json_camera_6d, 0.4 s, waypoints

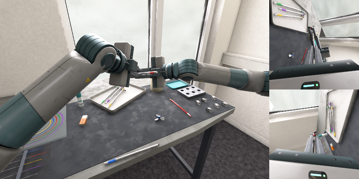R -25 -71 640, -90 2 43, 8 99 11, 11. L 16 -66 541, 39 6 92, 13 -99 0, 7. Camera 409, -3 -89 -46
{"right": {"position": [-0.025, -0.071, 0.640], "rotation": [0.423, -0.136, 0.896, 0.079, 0.990, 0.113], "gripper": 0.011}, "left": {"position": [0.016, -0.066, 0.541], "rotation": [-0.910, -0.120, 0.398, 0.132, -0.991, 0.003], "gripper": 0.007}}

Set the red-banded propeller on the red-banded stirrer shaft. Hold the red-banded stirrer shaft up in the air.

{"right": {"position": [-0.016, -0.070, 0.625], "rotation": [0.425, -0.137, 0.895, 0.084, 0.990, 0.111], "gripper": 0.000}, "left": {"position": [0.016, -0.067, 0.541], "rotation": [-0.910, -0.120, 0.398, 0.132, -0.991, 0.003], "gripper": 0.000}}
